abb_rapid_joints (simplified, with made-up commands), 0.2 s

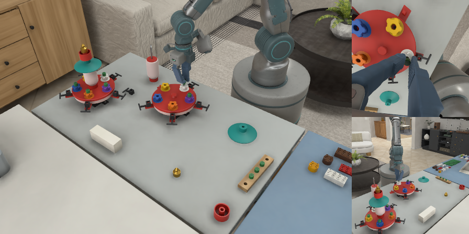R joints 36 9 128 -1 44 -125, 357 -227 859, -4 0 -100, -100 0 4, 13. Torso joints 35. Base. Camera 1216 465 1640, -56 -49 -67, -64 77 -3
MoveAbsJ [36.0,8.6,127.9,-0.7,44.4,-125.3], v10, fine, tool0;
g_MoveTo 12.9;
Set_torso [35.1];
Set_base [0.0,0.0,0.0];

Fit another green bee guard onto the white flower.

MoveAbsJ [36.1,8.3,128.8,-0.2,42.9,-125.6], v20, fine, tool0;
g_MoveTo 0.0;
Set_base [0.1,0.1,0.0];
